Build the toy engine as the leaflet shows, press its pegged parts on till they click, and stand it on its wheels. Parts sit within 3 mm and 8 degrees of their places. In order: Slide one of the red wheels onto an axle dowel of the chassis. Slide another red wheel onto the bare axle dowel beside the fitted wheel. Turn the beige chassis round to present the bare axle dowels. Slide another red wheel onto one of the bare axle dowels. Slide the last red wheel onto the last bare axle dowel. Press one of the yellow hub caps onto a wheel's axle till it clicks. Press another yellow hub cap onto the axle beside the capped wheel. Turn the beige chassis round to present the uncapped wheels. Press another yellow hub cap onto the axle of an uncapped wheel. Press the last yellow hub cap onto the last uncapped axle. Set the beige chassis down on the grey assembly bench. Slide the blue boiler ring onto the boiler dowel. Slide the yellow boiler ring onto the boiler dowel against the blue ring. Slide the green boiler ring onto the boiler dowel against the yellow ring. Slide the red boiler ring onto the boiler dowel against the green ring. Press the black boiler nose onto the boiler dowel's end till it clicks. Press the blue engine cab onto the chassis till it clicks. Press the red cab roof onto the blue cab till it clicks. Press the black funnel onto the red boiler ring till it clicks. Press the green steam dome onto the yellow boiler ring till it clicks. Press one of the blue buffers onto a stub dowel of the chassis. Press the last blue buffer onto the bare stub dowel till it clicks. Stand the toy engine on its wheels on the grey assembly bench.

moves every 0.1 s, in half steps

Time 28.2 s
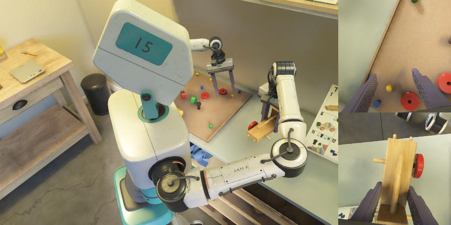C545 R576701415500600500444500583052e560649343 L549732508515596477403519517074e464666523

L501534590539500524500
L503526568530502519500
L502516542519502512500
L502508518
L500504504504500500500
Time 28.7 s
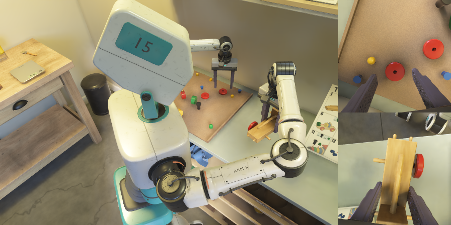C545 R576701415500600500444500583052e560649343 L549737524500600499402500519074e475665519

hold
hold
hold
hold
L500512500
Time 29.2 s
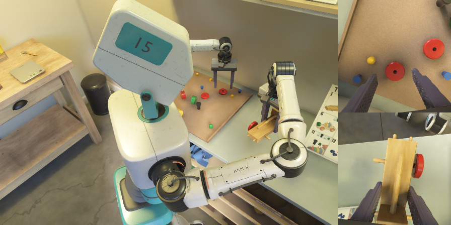C545 R576701415500600500444500583052e560649343 L549738524500600500402500519074e474665519

L498524498500502500500
L498534498
L498538500
L500530500498500500500
L500516498
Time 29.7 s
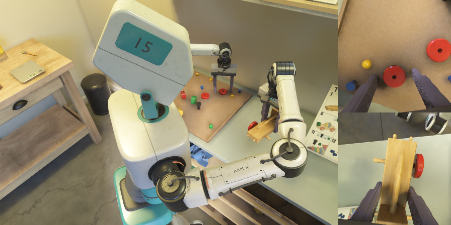C545 R576701415500600500444500583052e560649343 L549746524500600500402500520074e475668519

hold
L500500500
L500500502500500500460
L500500502500500500460
L500500500500500500460
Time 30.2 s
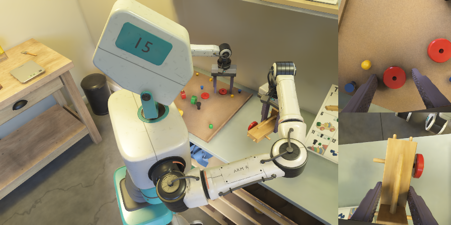C545 R576701415500600500444500583052e560649343 L549747524500600500402500520073e475669519

hold
L500500500500500500460
L500500500500500500490
L500500500500500500490
L500500500500500500490
